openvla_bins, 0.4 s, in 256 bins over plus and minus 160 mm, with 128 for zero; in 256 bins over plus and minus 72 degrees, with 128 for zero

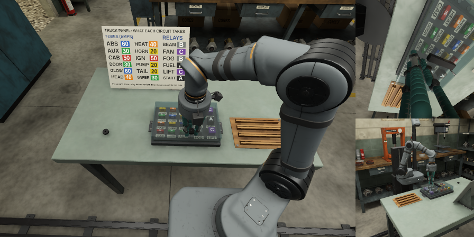R 53 48 661, 1 59 81, -92 -32 24, 26. Base. Head 2 54. Camera 647, 0 -59 -81

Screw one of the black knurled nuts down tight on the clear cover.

127 128 128 128 131 133 30 128 128 128 128 128
